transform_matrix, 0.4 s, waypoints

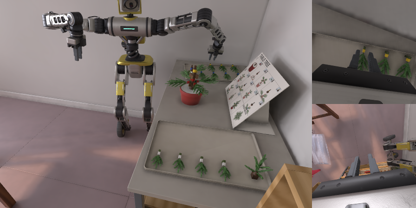R 396 -252 1015, -2 -16 -99, -99 12 0, 25. L -78 635 865, -46 -3 -89, 4 100 -5, 25. Base. Camera 1374 242 1376, -83 -4 -56, -5 100 1
right matrix: -0.114 -0.993 -0.019 0.396 -0.980 0.115 -0.161 -0.252 0.162 0.000 -0.987 1.015; gripper: 0.025
left matrix: -0.887 0.041 -0.460 -0.078 0.060 0.998 -0.027 0.635 0.458 -0.051 -0.887 0.865; gripper: 0.025
base: 0.000 0.000 0.000

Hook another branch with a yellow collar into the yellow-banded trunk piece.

right matrix: -0.113 -0.993 -0.020 0.396 -0.980 0.115 -0.159 -0.252 0.161 0.001 -0.987 1.014
left matrix: -0.890 0.067 -0.452 -0.095 0.080 0.997 -0.012 0.636 0.450 -0.047 -0.892 0.811
